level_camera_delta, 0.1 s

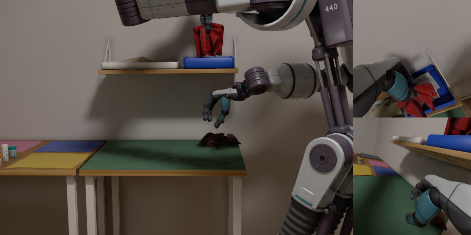R 140 304 2036, -38 92 11, -52 -31 79, 44, tips 21 26 153, 30 90 154, 6 91 154. L 130 -71 2159, 1 100 4, 5 4 -100, 0, tips 20 -44 154, 30 -64 155, 6 -63 155. Base. Camera 1202, 0 14 99, 100 1 0

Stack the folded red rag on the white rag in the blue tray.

R500500500500500500499t500501500 L500506502498500500500t503477492i499512495m501508496 B500500500
